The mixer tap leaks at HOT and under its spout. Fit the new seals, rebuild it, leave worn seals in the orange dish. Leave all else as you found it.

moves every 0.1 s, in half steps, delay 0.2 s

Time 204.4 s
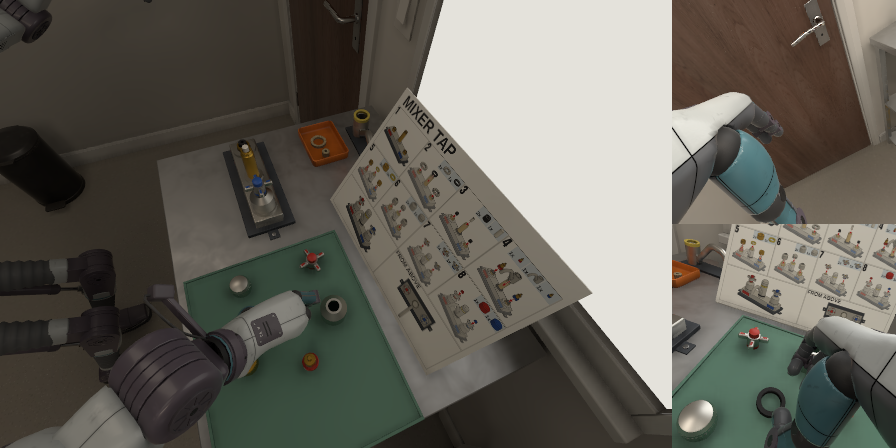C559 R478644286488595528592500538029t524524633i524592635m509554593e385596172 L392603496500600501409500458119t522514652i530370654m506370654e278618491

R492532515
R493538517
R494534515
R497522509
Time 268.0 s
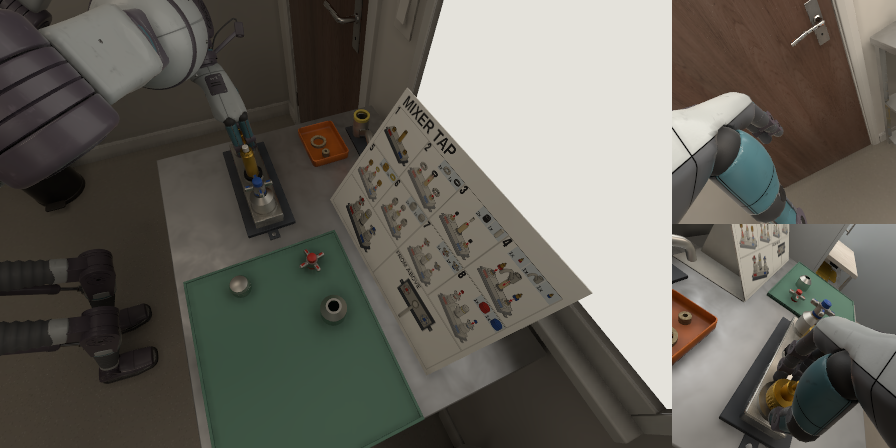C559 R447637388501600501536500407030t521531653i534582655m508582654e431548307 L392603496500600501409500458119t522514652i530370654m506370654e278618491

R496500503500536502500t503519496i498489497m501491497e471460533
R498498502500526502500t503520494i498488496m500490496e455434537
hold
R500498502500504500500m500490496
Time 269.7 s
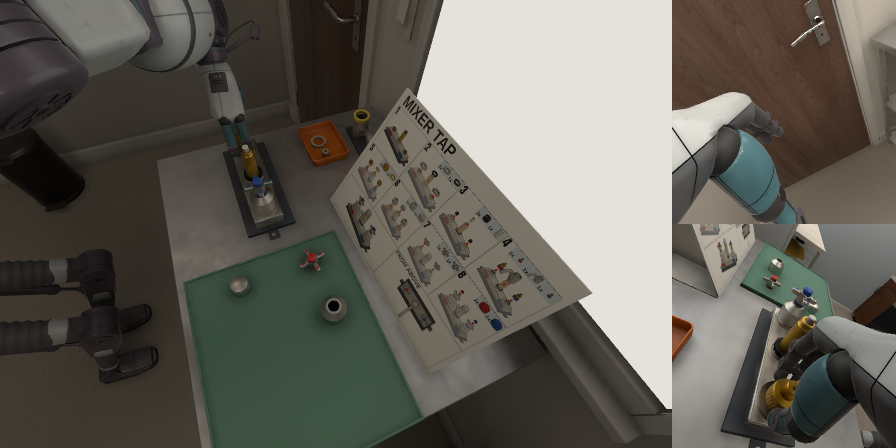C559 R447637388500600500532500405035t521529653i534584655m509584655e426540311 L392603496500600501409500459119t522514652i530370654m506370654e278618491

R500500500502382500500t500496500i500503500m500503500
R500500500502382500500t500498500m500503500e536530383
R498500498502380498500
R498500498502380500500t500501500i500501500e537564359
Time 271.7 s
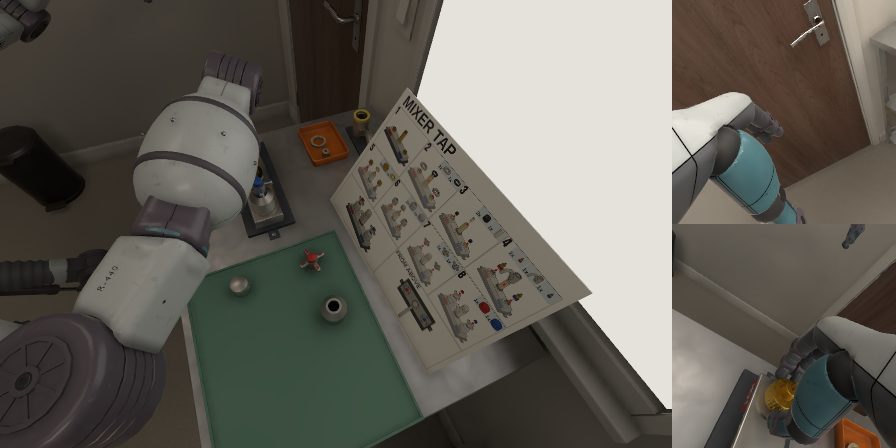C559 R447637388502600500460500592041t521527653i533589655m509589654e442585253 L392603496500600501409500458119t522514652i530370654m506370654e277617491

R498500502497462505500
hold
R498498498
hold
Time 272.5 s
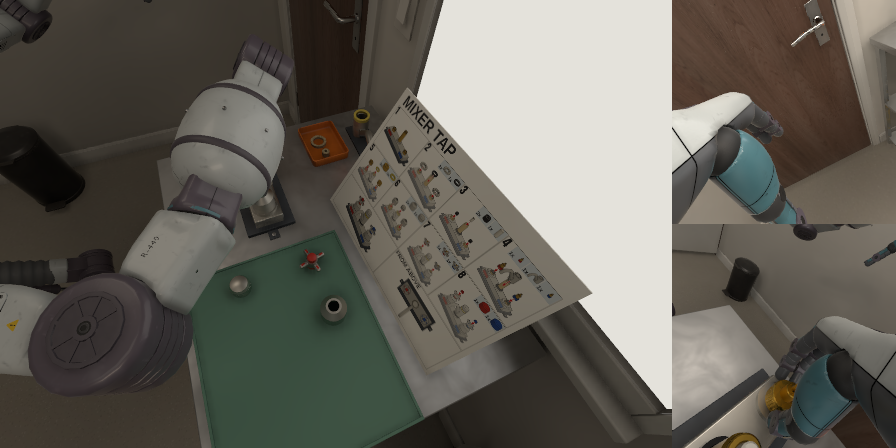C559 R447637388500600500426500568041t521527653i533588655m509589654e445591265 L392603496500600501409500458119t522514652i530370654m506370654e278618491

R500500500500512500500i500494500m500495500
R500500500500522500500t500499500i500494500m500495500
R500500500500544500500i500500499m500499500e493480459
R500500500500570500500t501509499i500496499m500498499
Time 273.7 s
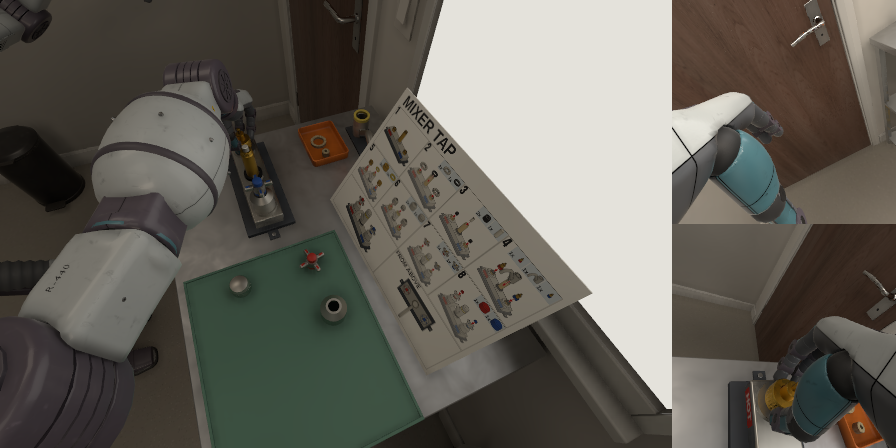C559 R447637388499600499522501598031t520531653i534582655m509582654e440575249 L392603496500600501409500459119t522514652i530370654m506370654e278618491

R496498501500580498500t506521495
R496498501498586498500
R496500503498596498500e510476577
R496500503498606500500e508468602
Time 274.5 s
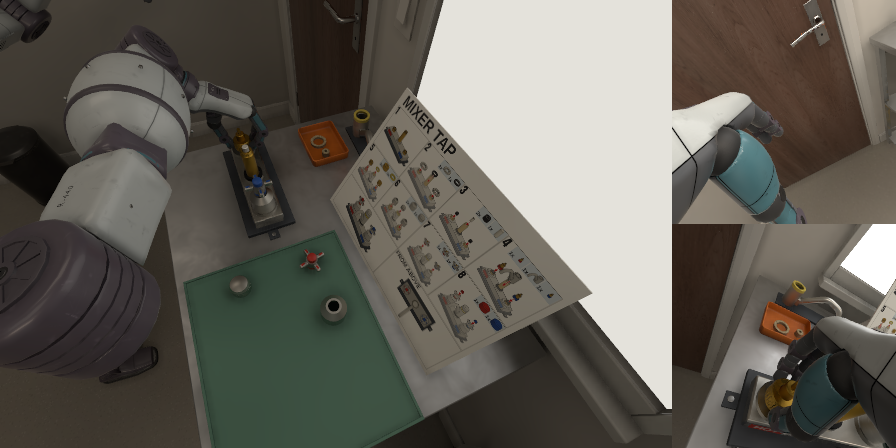C559 R447637388499600502600501497031t521531653i534583655m509582654e442570275 L392603496500600501409500458119t522514652i530370654m506370654e278618491

R497500505496620501500e452392635
R498500502496620501500e448408621
R498498502496600501500e454434596
R500498502496570501500e469464564
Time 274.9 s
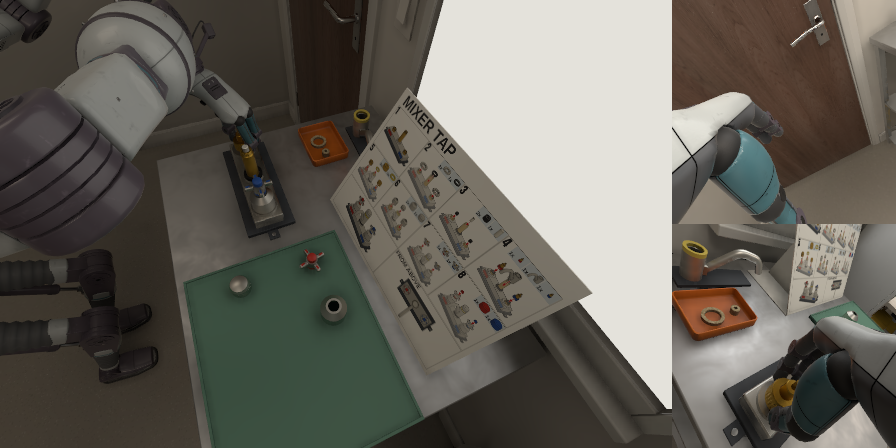C559 R447637388500600502572501431031t522531653i534583655m509582654e437557293 L392603496500600501409500458119t522514652i530370654m506370654e278618491

R500498502498546500500
R500500502500538500500
R500500500500538502500e499510518
R498500502498538502500e482480527
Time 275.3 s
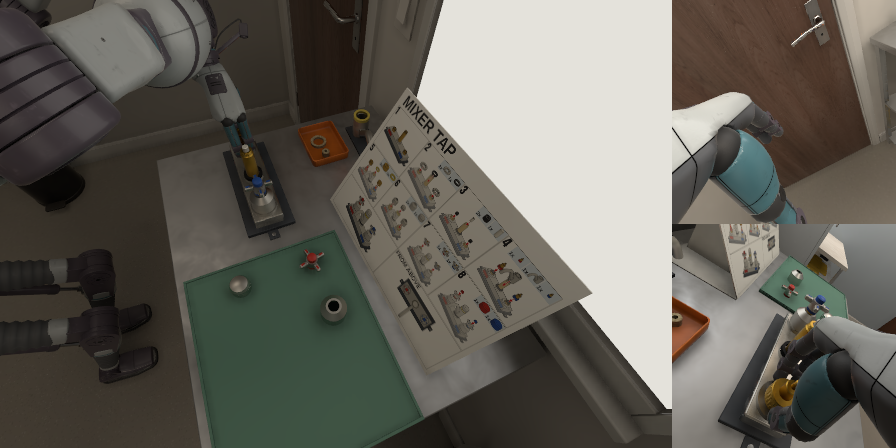C559 R447637388501600500533500406031t522531653i534583655m509582654e431548307 L392603496500600501409500458119t522514652i530370654m506370654e278618491

R500500502498532502500e456438541
R500498502500520500500e459440533
hold
hold
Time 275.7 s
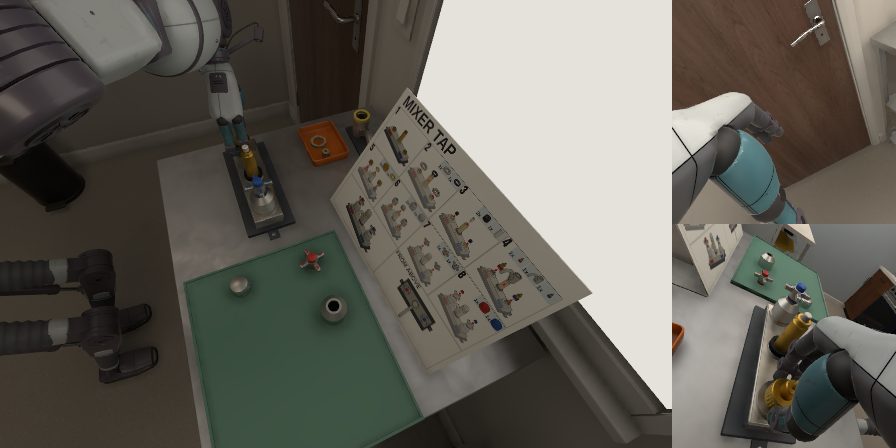C559 R447637388500600500509500400031t522531653i534583655m509582654e425541314 L392603496500600501409500459119t522514652i530370654m506370654e278618491

R502500500
Rt501517496i498489497m499493497
R500500500500498500500t501508499i499495499m500497499
R500500500500496500500t501500500i500501500m501500500
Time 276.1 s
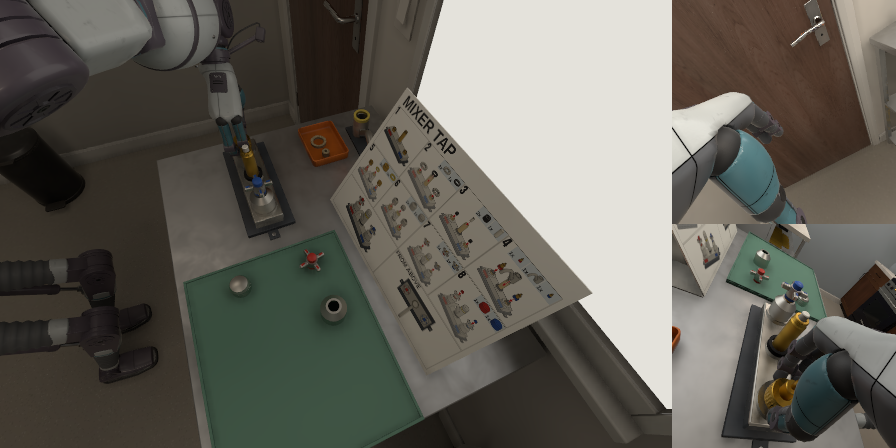C559 R447637388500600500508500400031t523531653i534583655m509582654e425541314 L392603496500600501409500458119t522514652i530370654m506370654e278618491

R500500500500488500500t500499500m501501500
R500500500500476500500i500501500m500501500
R500500500500444500500t500500499m500501500e509498470
R500500500500410500500t500499500i500502500m500502500e523508442
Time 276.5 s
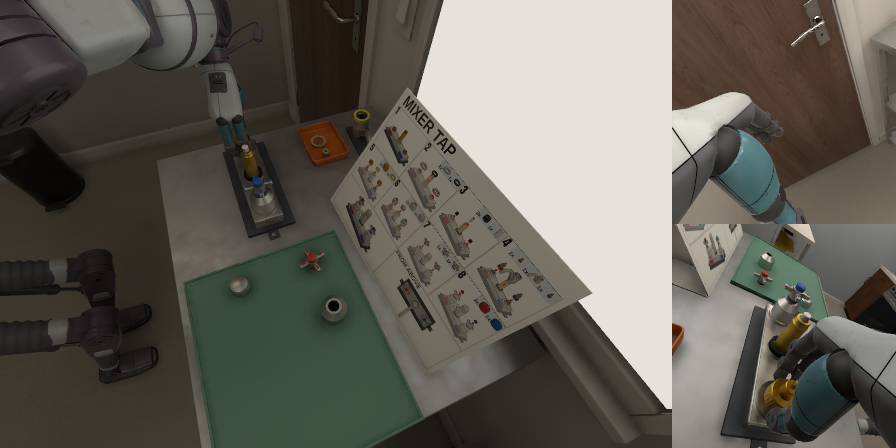C559 R447637388500600500514500401034t523529654i535585655m510583655e425540314 L392603496500600501409500458119t522514652i530370654m506370654e278618491

R500500500500388500500t499496500i500505500m500505500e536522417
R500500500502382498500i499505499m500506499
R500502500502380500500t499499500i499502500m500504500e535526387
R498500500502380500500m500501500e541550372
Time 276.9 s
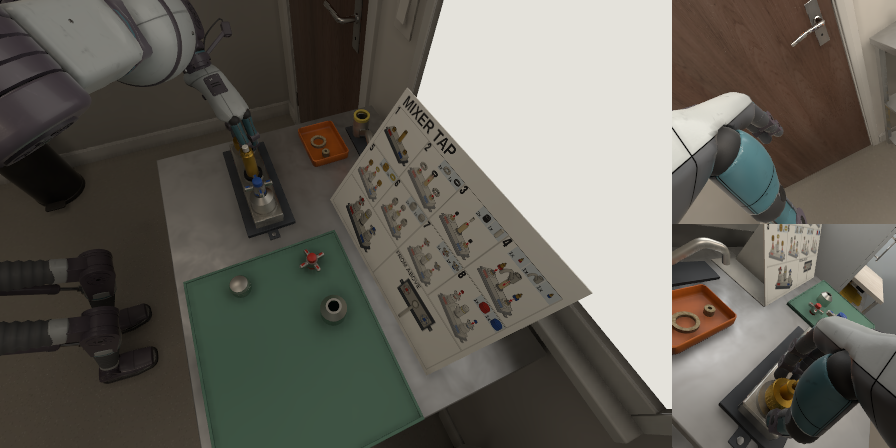C559 R447637388499600499569500428040t523527653i534588655m509587655e429542304 L392603496500600501409500459119t522514652i530370654m506370654e278618491

R500500498502380500500t499501500i500499500m500499500e539566362
R502500498504382499500
R502500498504386499500e511540365
R500500498504390499500
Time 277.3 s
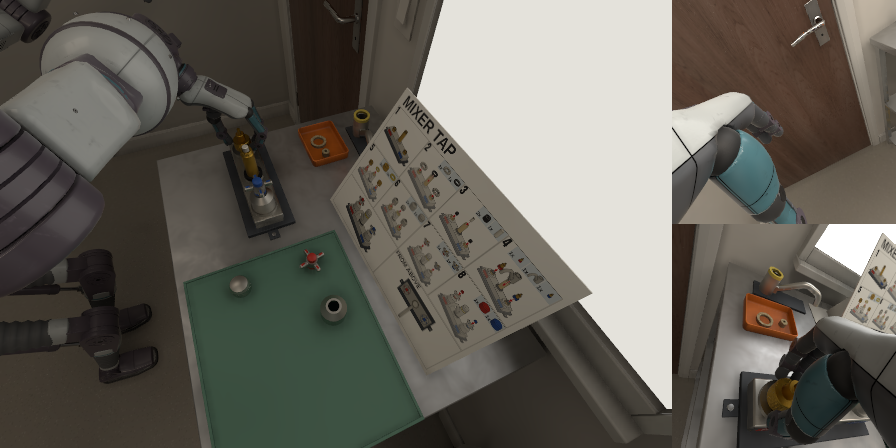C559 R447637388500600499600500503042t522527653i534589655m509589654e436550281 L392603496500600501409500459119t522514652i530370654m506370654e278618491

R498498498504400499500e500538399
R502500498504412501500
R504500499502422502500e499530441
R504502499502426502500
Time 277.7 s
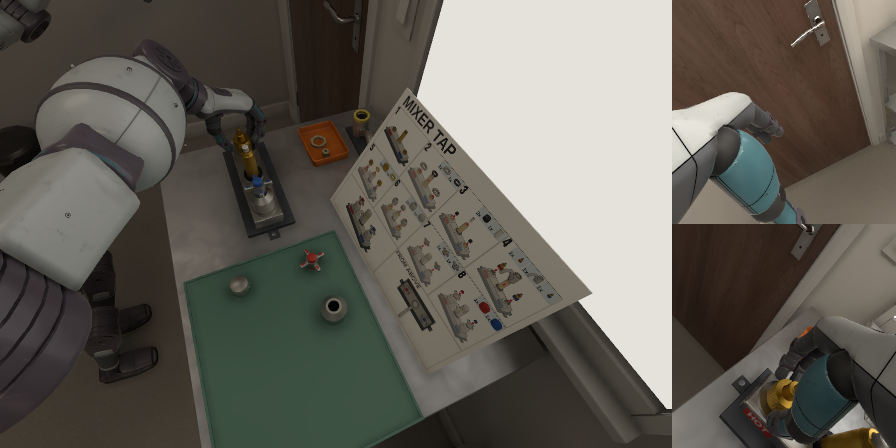C559 R447637388501600499572500570042t521527653i534589655m509589654e437557259 L392603496500600501409500459119t522514652i530370654m506370654e278618491

R502500500502430502500
R502500500503432504500
R500500502503434504500e513562492
R502500502500432502500e521596503 Le500500500
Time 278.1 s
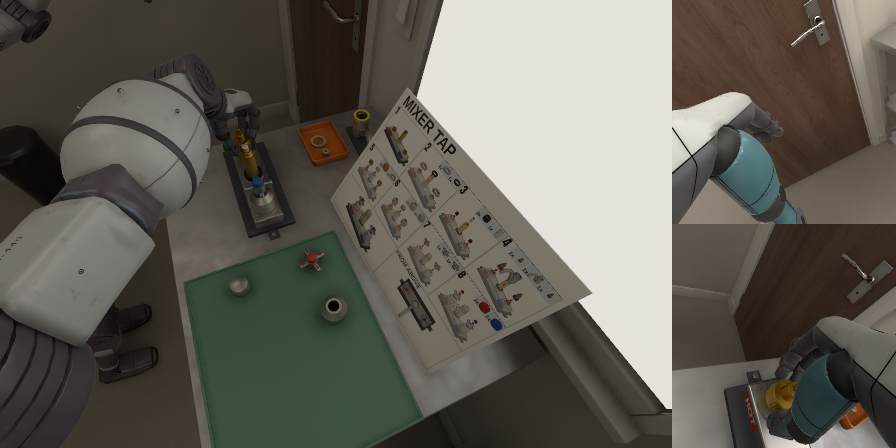C559 R447637388501600499528500596042t521527653i534589655m509589654e438563250 L392603496500600501409500459119t522514652i530370654m506370654e278618491

R502502500500428502500e523608519
R502502500500424502500
R500506500498420502500
R500500502498410502500e515542571
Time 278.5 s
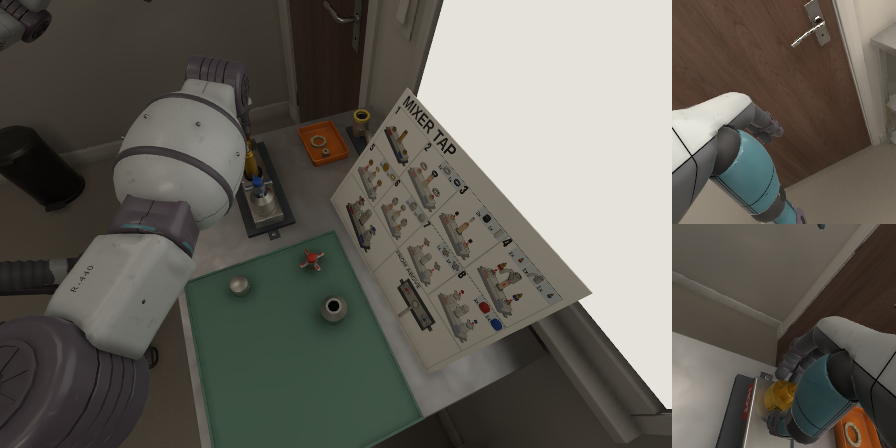C559 R447637388501600500480500598042t521527653i534589655m509589654e441579250 L392603496500600501409500458119t522514652i530370654m506370654e278618491

R498500502498412502500
R498500502498442502500
hold
hold
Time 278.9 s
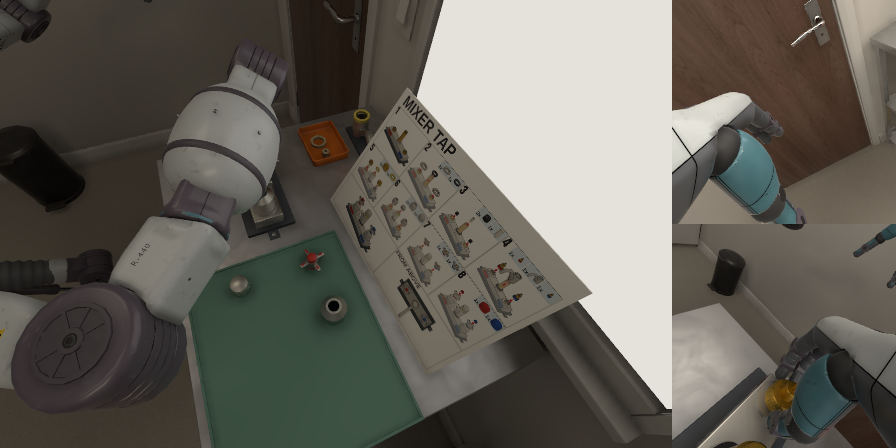C559 R447637388501600501429500570042t521527653i534589655m509589654e444589262 L392603496500600501409500458119t522514652i530370654m506370654e278618491

hold
hold
hold
R500500502500502500500t500502500i500498500m500498500
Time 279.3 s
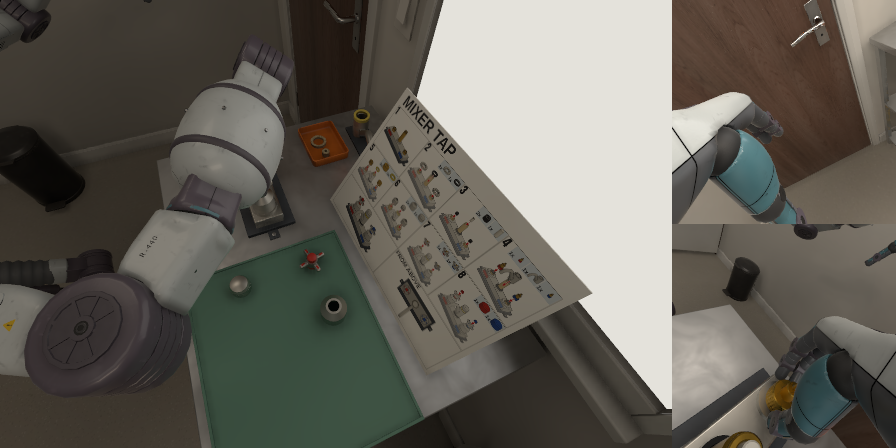C559 R447637388500600500426500568042t521527653i534589655m509589654e444591265 L392603496500600501409500459119t522514652i530370654m506370654e278618491

R500500500500506500500t500505500i500495500m500495500
R500500500500516500500t500505500i500495500
R500500500500530500500t500499500i500495500m500495500
R498500500500554500500t500499500i500495500m500495500e492476449
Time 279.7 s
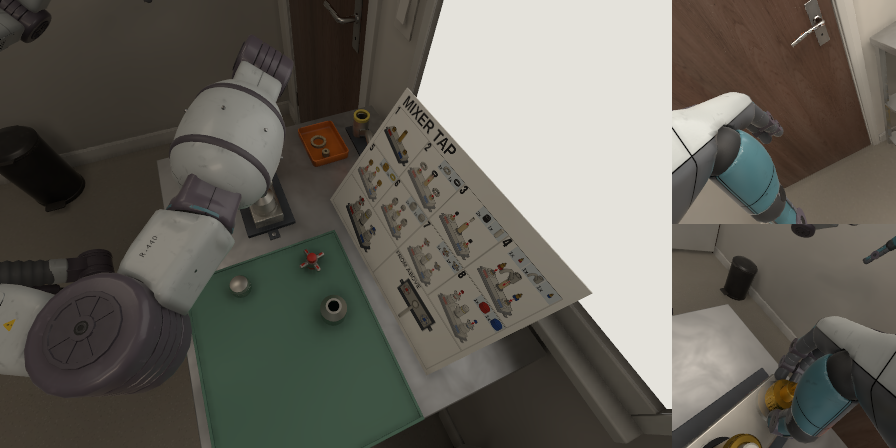C559 R447637388500600500430500571035t521529654i534585655m509585654e444590264 L392603496500600501409500459119t522514652i530370654m506370654e278618491

R500500498500576500500i500501500m500495500
R500496498502586500500t501510498i499498499m500498499e483448430
R500496498504582499500t502519496i499494498m499495497
R500496498504574499500t502524494i499490497m499492496
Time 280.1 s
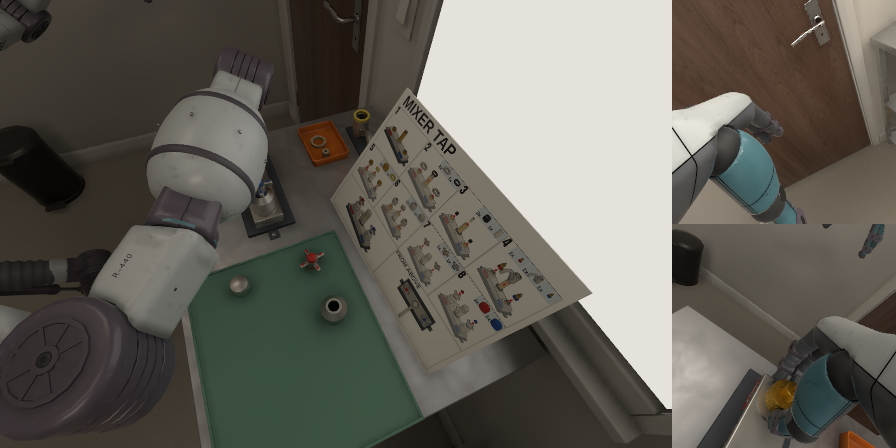C559 R447638388500600498470501595034t521528653i534583655m510583655e442584254 L392603496500600501409500459119t522514652i530370654m506370654e277617491

R498498498502572500500m499490496e486448476
R498498500502570500500i499489498
R498498500502570500500e497484496 Le504502501
R498496500502570498500t504520495e505514507
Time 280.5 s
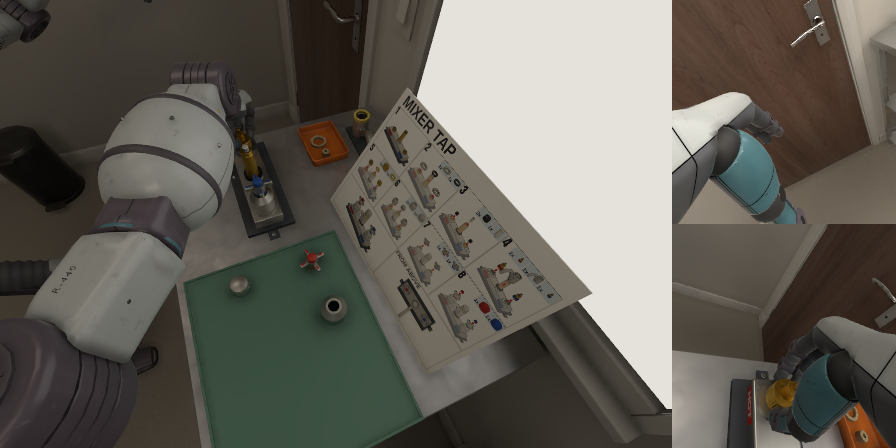C559 R447638388499600499520501598031t520532653i534582654m509583654e440574248 L392603496500600501409500459119t522514652i530370654m506370654e278618491

R498498500500576498500i498490497
R498498500500582498500
R496498503500588500500e507474560
R498498500500598500500 Le502498500
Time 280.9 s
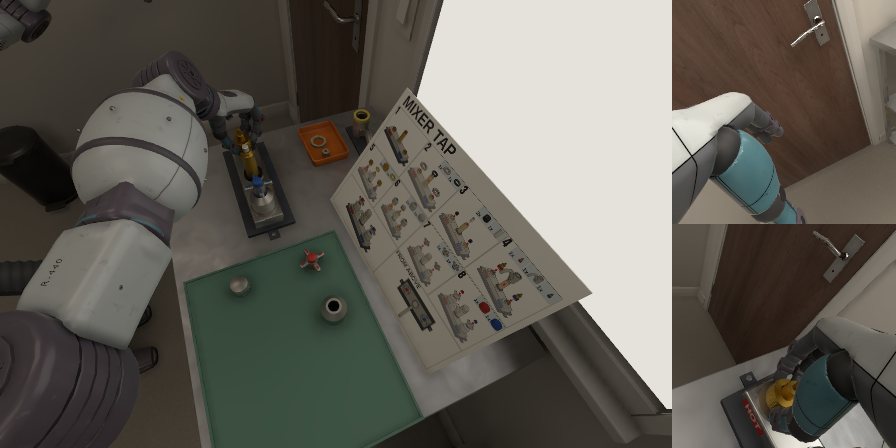C559 R447638388499600500567500575031t520532653i534582655m509583654e441575252 L392603496500600501409500458119t522514652i530370654m506370654e278618491

R498498500498608498500e507466608
R498498500496616499500e504470627
R498498500496616499500t509520495m500488496e498474632
R500502500500458500500 L500504498
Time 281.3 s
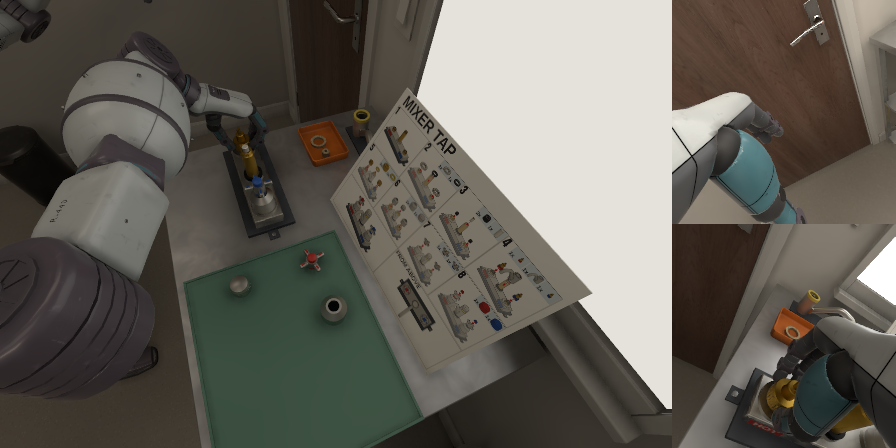C559 R447638388499600502599501512030t516532652i535582654m509584654e442569271 L392603496500600501409500458119t522514652i530370654m506370654e278617491

hold
Rt511519496
R498500500t503520495i498489497m500491497 L502496498
Rt496520495i498487496
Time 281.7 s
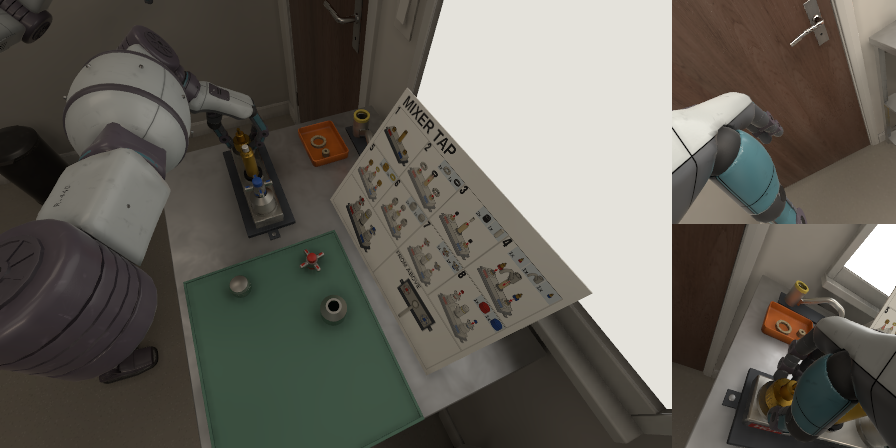C559 R447638387498600501596501527030t526532653i534583655m509582654e442570268 L392603495500600501409500459119t522514652i530370654m506370654e278618491

R497500507500504498500t497526492i498483495m500489496
R496500503500512498500t499528491i498483495m500488495
R496500503498520498500m500487495e500488528
R497500505498522498500t499528491
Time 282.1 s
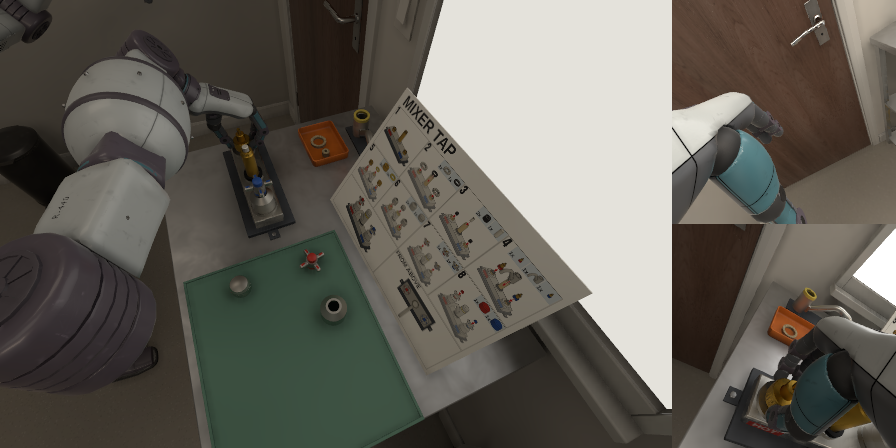C559 R447638388499600501596500527030t525532653i534583654m508582654e442571265 L392603496500600501409500459119t522514652i530370654m506370654e278618491

R499500504498522498500
R498500502500522500500
R498500502500518500500
hold
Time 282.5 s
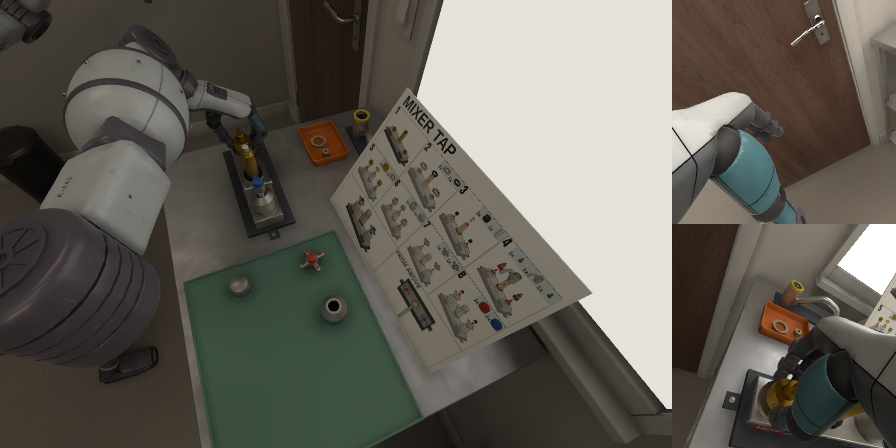C559 R447638388500600500599500513030t520533653i534582654m508583654e442570271 L392603496500600501409500458119t522514652i530370654m506370654e278618491

R500500500
Rt506528492m500484494
R500500500500502500500
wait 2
R500500500500500500500t505521495i498489497m500488496
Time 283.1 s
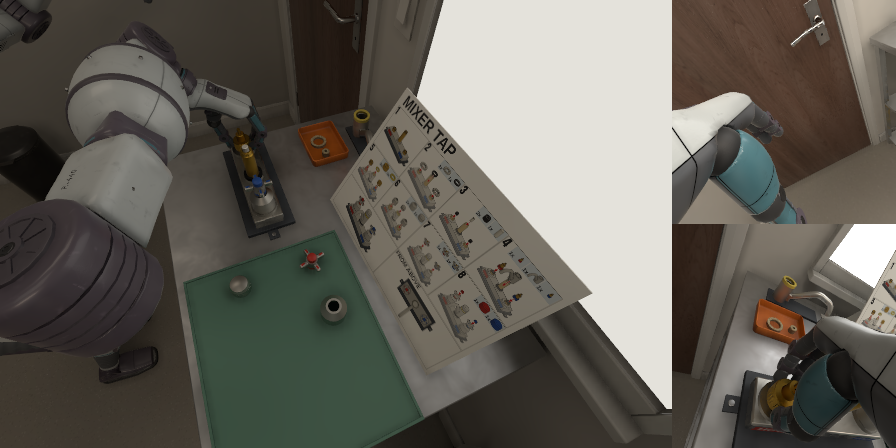C559 R447638388500600500600500507030t519532653i534582654m509584654e442570273 L392603496500600501409500458119t522514652i530370654m506370654e278618491

R500500500500498500500t502507499i499496499m500496499
R498500500500492500500t500500499i500501500m500501500
R498500500500482500500t500500499e499496480
R498500500500450500500t500499500i500501500
R498500502500418500500m500500499e496512420
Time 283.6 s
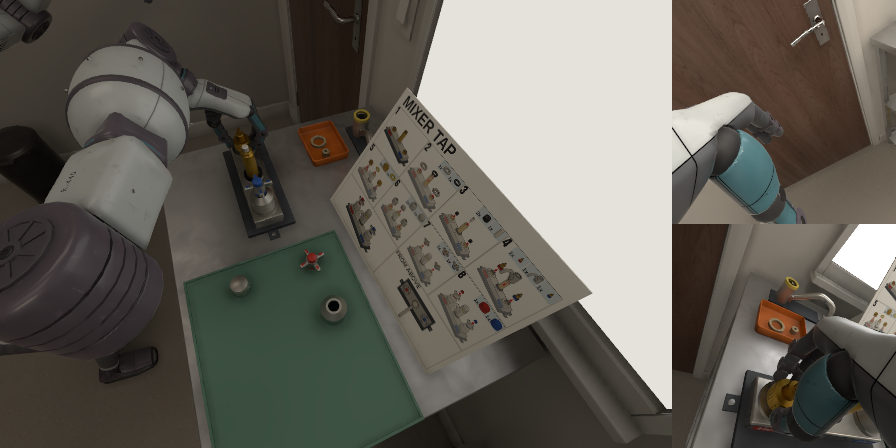C559 R447638388500600500599500511033t519531653i535584655m509586655e442570272 L392603496500600501409500459119t522514652i530370654m506370654e278618491

R500500498500402500500t500497501i500503500m500502500
R500498500502402500500t500496500i500504500m500504500e489512415 Le500502500
R502498500504410499500m500504500e489510429
R502496502504418501500m500502500
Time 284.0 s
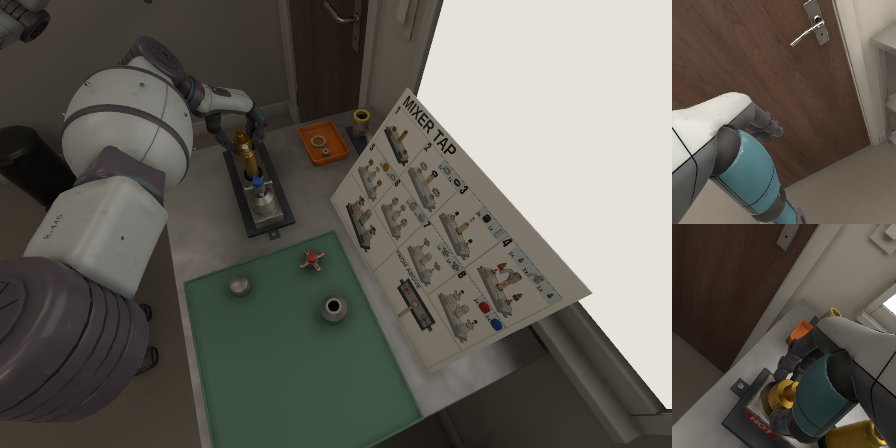C559 R446638388500600498579501561037t519529653i535585655m509588655e442572260 L392603496500600501409500459119t522514652i530370654m506370654e277617491

R502498502502424502500t501500500m500499500
R502498502502428502500t502501500i499501500
R502498502502428502500
R500498502502428502500
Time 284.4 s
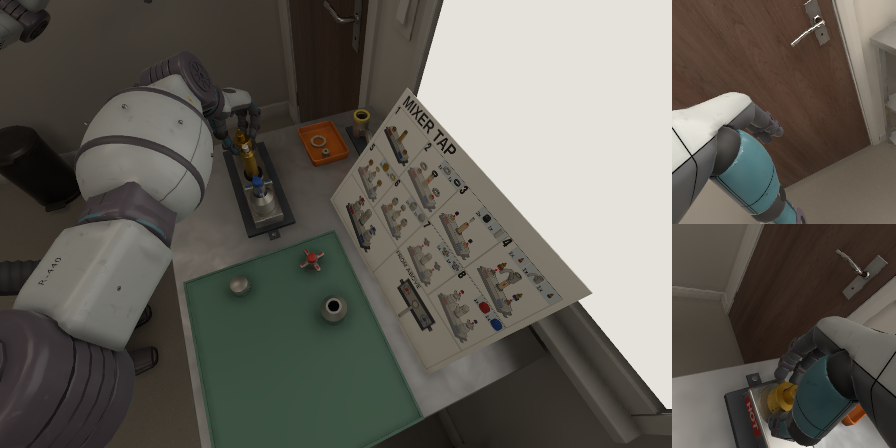C559 R446637389501600499533500594042t519526653i535588655m509590655e440575250 L392603496500600501409500458119t522514652i530370654m506370654e277617491

R500500502500426502500
R501500504498422502500t500502500
R503500504498418502500
R501500504498410502500
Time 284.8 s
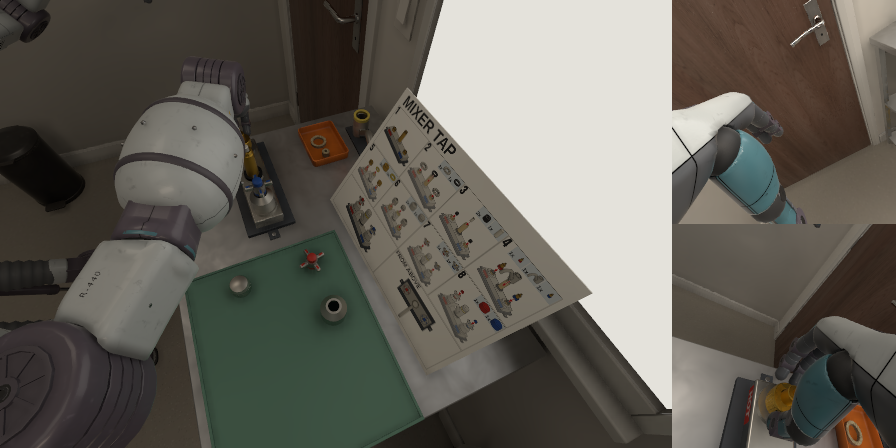C559 R446637389501600500476500597043t521526653i534589655m509589655e442586253 L392603495500600501409500458119t522514652i530370654m506370654e277617491

R499500504500408502500t500503500e513532583
R499500506500436502500t499504500
hold
hold
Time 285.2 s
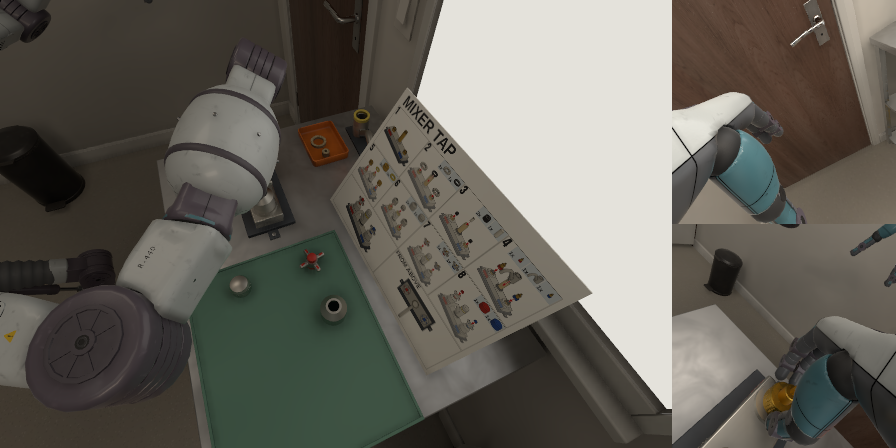C559 R446637389500600501430499571044t522525653i534589655m509589655e444592263 L392603496500600501409500458119t522514652i530370654m506370654e277618491

Rt499506500
R498498500498500500500t499506499
Rt500503499i500497500m500496500
R498500502498502500500t501502499i500495500m500495500
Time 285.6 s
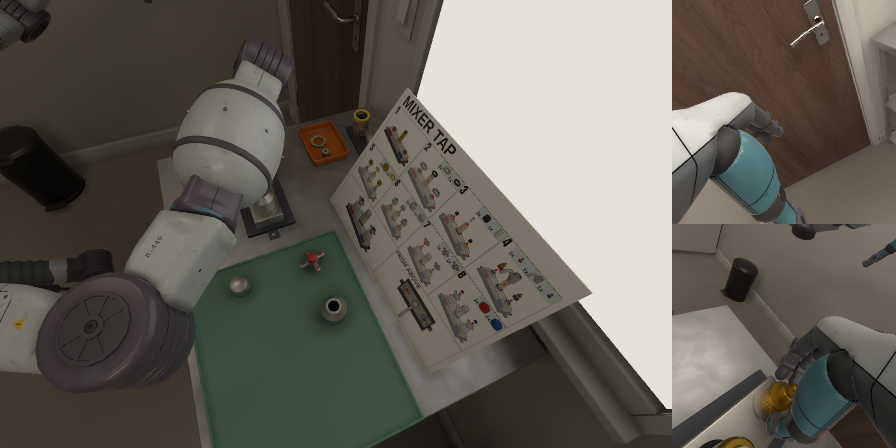C559 R447637389500600501426499568043t521525654i534589655m509589655e445593266 L392603495500600501409500459119t522514652i530370654m506370654e277618491

R498498502500510500500i500495500m500495500
R498498500500522500500t500502500i500495500m500495500
R498498498500542500500t500502500i500495500m500495500
R496498501500568500500t501505499i500500499m500499499e490472439
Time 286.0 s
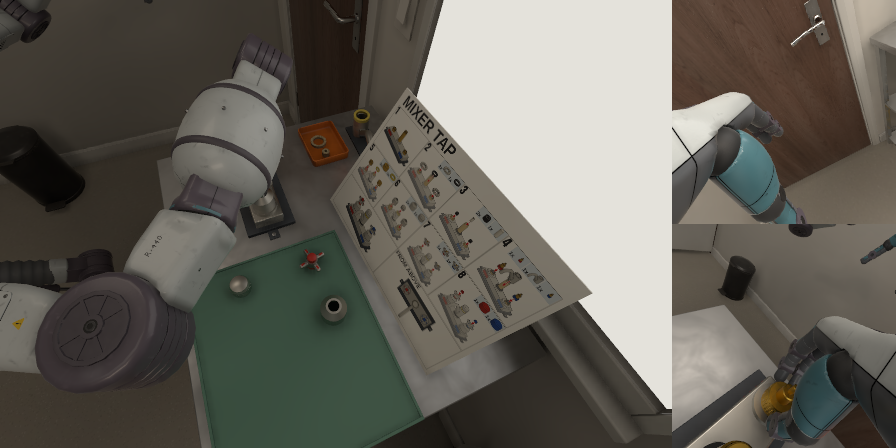C559 R447637390500600500429500571039t521524653i534584655m509584655e445593266 L392603496500600501409500458119t522514652i530370654m506370654e277618491

R498498498500584500500t502512498i500498499m500498498
R496496499502584500500t503519496i499495498m500495497
R494498501504578499500t504523495i499492498m500493497e486450452
R494498503504574499500m500494498
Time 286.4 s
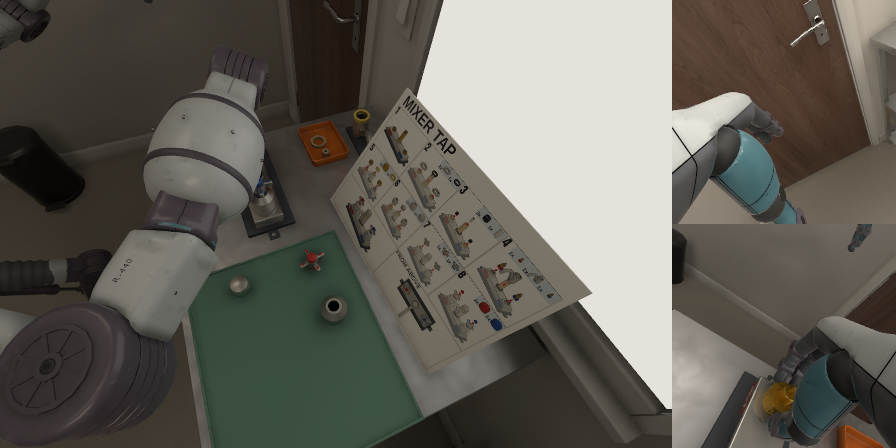C559 R447637389500600499470501595034t519526653i534581654m509580653e443588256 L392603496500600501409500459119t522514652i530370654m506370654e277617491

R494498503502572500500t507522496i499493499m500492498
R495496505502572500500
R500500500500486500500t513521496
Rt515520496
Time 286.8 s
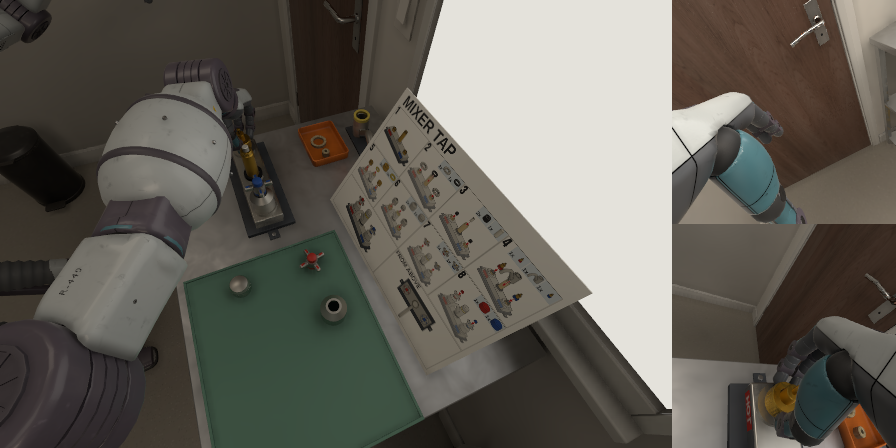C559 R447637389500600500520500598030t512529652i534578654m509580653e441579249 L392603496500600501409500459119t522514652i530370654m506370654e278618491

hold
R494500503t512520496i498491497m499492497
hold
R492502503500504500500t509525494i498488496m499491496
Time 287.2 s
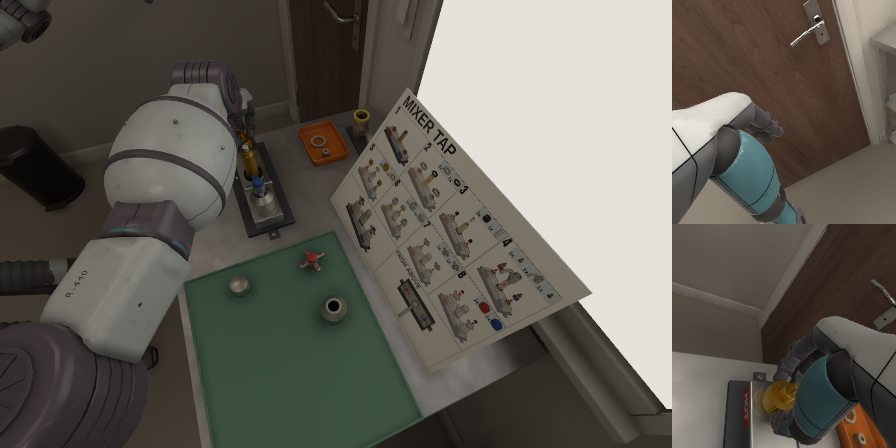C559 R448637389500600500507500600030t517529653i534580655m509579653e441579249 L393603496500600501409500458119t522514652i530370654m506370654e278618491

R494500503500510500500t510528493i498486496m499490496
R494500503500518500500t510529492
R494500503500522500500t511529492m500489495
R494500503500524500500
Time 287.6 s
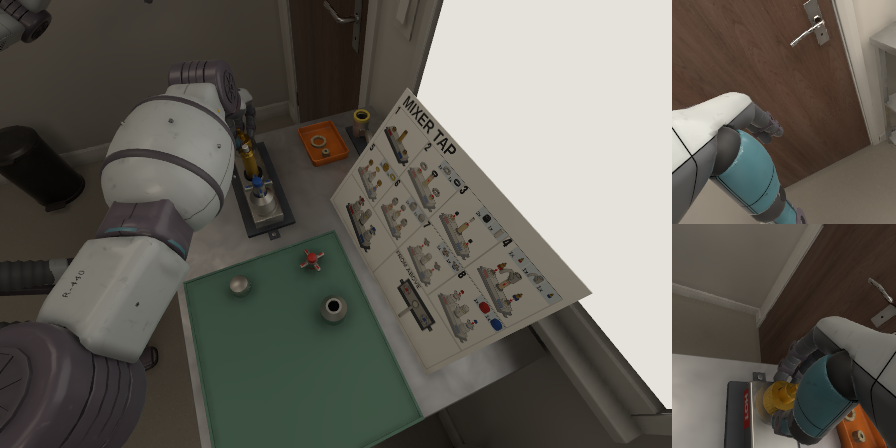C559 R448637389500600500511500599029t516529652i533580654m508578653e441579249 L392603496500600501409500459119t522514652i530370654m506370654e278618491

R494500503500526500500
R494500503500524500500t515529492
R496500501500516500500
Rt518527493i498489496m499489495
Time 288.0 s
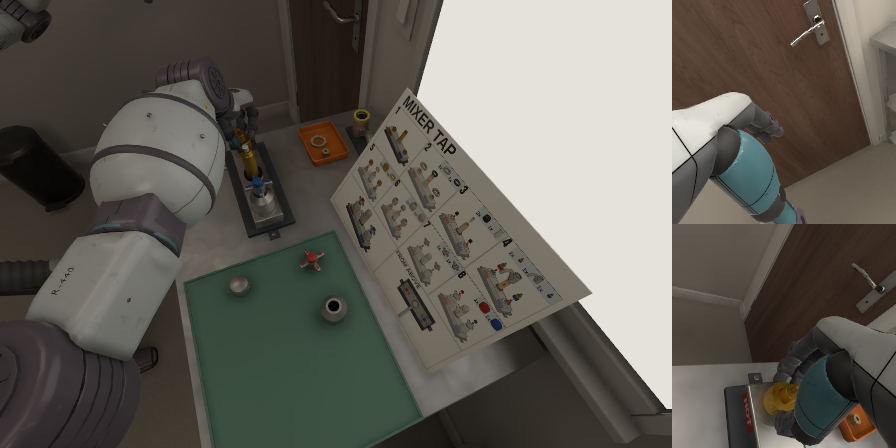C559 R447637389500600500528500596028t512530652i533579654m509579653e440577249 L392603496500600501409500458119t522514652i530370654m506370654e278618491

R496500503
Rt519525494m499490496
R494500503t516524494
Rt509511499i499495499m500496499
R494498503t499500500i500499500m501500500
Rt500499500i500501500m500501500
R494496503
